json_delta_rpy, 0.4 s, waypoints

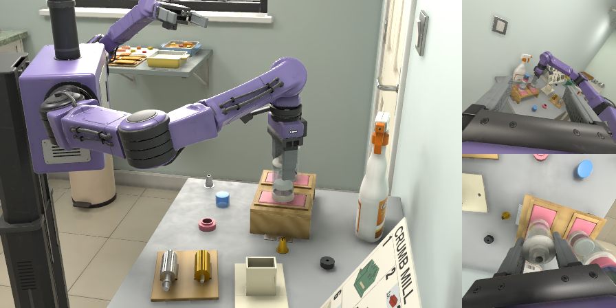R 538 -318 148, 1 0 -100, -12 99 0, 50. L 367 146 403, 45 -89 -7, -86 -46 21, 94. Base. Camera 264 -1373 662, 13 91 -40, 99 -15 0

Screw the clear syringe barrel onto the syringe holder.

{"right": {"position": {"x": 0.2, "y": -0.2, "z": -0.8}, "rotation": {"roll": -0.1, "pitch": 0.0, "yaw": -0.1}, "grip": 0.66}, "left": {"position": {"x": 0.1, "y": -0.1, "z": -0.1}}, "base": {"forward": 0.1, "left": 0.0, "turn_left": 0.0}}
